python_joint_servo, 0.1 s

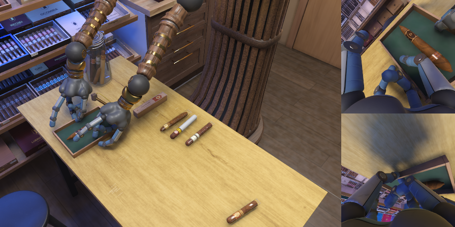R joints 33 47 -81 59 49 -51 -68, 848 -174 774, 36 21 -91, -12 98 18, 1, tips 0 -8 178, -26 0 113, -1 13 180, -109 0 179. L joints -57 52 102 63 -14 -36 39, 846 -8 774, 65 -21 -73, -12 -98 18, 25, tips 0 19 179, 110 0 179, 0 -25 179, 26 0 113. Torso joints 489. Camera 1186 754 1703, -49 -50 -71, -71 70 0
right.servo_j([0.579, 0.814, -1.406, 1.033, 0.848, -0.883, -1.179])
right.gripper.move(0.001)
right.move_thumb(0.000, -0.008, 0.178)
right.move_index(-0.026, 0.000, 0.113)
right.move_middle(-0.001, 0.013, 0.180)
right.move_ring(-0.109, 0.000, 0.179)
left.servo_j([-0.991, 0.900, 1.786, 1.102, -0.246, -0.623, 0.683])
left.gripper.move(0.025)
left.move_thumb(0.000, 0.019, 0.179)
left.move_index(0.110, 0.000, 0.179)
left.move_middle(0.000, -0.025, 0.179)
left.move_ring(0.026, 0.000, 0.113)
torso.move(0.489)

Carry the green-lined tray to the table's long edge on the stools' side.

right.servo_j([0.576, 0.813, -1.405, 1.028, 0.852, -0.880, -1.181])
right.gripper.move(0.011)
right.move_thumb(0.000, -0.016, 0.179)
right.move_index(-0.026, 0.000, 0.114)
right.move_middle(-0.001, 0.019, 0.181)
left.move_thumb(0.000, 0.020, 0.179)
left.move_ring(0.026, 0.000, 0.114)
